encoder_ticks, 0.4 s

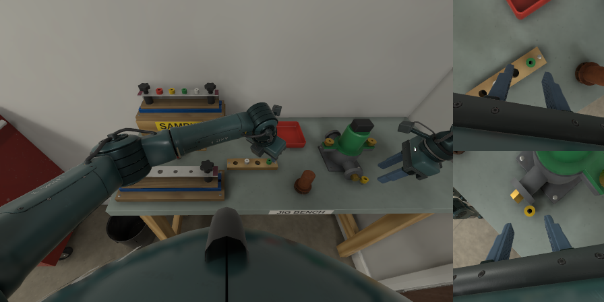R joints 56 79 -72 82 -76 64 -64, 437 -476 83, 15 28 -95, 87 -49 -1, 49. L joints 64 -3 -79 70 -129 72 26, 510 -134 82, 29 -26 -92, -70 -71 -2, 46. Torso joints 491. Base. Head 0 49. Camera 107 0 556, 66 0 -75, 0 -100 0
2683,2947,1225,2984,1181,2782,1318,49,2780,2019,1146,2844,582,2862,2349,46,491,0,0,2048,2048,2603

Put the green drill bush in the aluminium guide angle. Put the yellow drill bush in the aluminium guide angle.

2673,2933,1221,2974,1176,2767,1318,43,2773,2007,1140,2816,580,2844,2336,38,491,0,0,2048,2050,2602
